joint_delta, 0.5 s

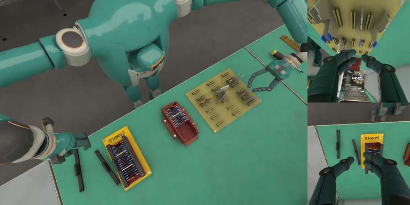R joints 80 104 -53 117 112 -98 -54, 342 -389 236, 0 0 -100, 0 100 0, 21, tips 0 -20 145, 12 18 147, -12 18 147. L joints 90 82 -101 69 -26 76 -10, 485 380 111, -1 -65 -76, 100 3 -4, 12, tips 0 15 145, 12 -14 147, -12 -14 147. Torso joints 480. Base. Camera 500 -175 713, -32 17 -93, 53 85 -3

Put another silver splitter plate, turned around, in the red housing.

R500500500500500500500501t500500500i500501500m500501500 L489493500485501502488500t500500500i500500500m500500500 B500500500
